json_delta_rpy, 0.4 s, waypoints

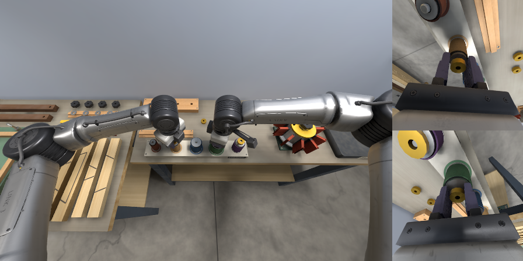R 455 -85 963, 0 0 -100, -93 37 0, 26. L 456 85 963, 0 0 -100, 81 -58 0, 29. Base. Head 0 61. Camera 226 0 1450, 49 0 -87, 0 -100 0

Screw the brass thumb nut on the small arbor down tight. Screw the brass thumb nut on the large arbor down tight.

{"right": {"position": {"x": 0.2, "y": -0.1, "z": -0.1}, "rotation": {"roll": 0.0, "pitch": 0.0, "yaw": -49.1}, "grip": 0.21}, "left": {"position": {"x": 0.3, "y": -0.4, "z": -0.1}, "rotation": {"roll": 0.0, "pitch": -0.1, "yaw": -49.0}, "grip": 0.22}, "base": {"forward": 0.0, "left": -0.1, "turn_left": 0.0}}
